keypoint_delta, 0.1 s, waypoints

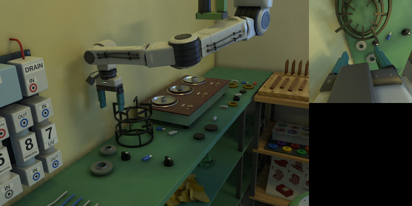R -197 468 1181, 1 100 1, 87 0 -50, 79. Base. Camera 658, -2 37 93, 100 6 0

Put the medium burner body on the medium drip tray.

R477562468497500497499500500 B500499500
